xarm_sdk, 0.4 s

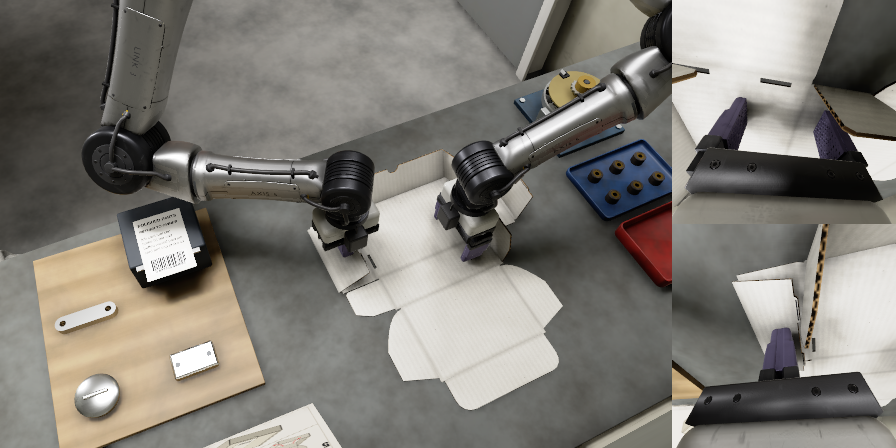R 304 -149 36, 0 0 -100, 1 100 0, 0. L 355 51 15, 0 0 -100, 100 -2 0, 83. Base. Camera 715 -378 866, -46 24 -85, 43 90 2
right.set_servo_cartesian([303.6, -149.1, 35.8, -179.9, 0.0, 179.5])
right.set_gripper_position(0)
left.set_servo_cartesian([354.6, 51.3, 14.8, -180.0, 0.0, 89.0])
left.set_gripper_position(754)
base.move(0.0, 0.0, 0.0)

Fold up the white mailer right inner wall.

right.set_servo_cartesian([312.2, -170.2, 82.9, -180.0, 0.0, 179.5])
left.set_servo_cartesian([354.5, 51.3, 5.9, -180.0, 0.1, 89.0])
left.set_gripper_position(756)
base.move(0.2, 0.0, 0.0)
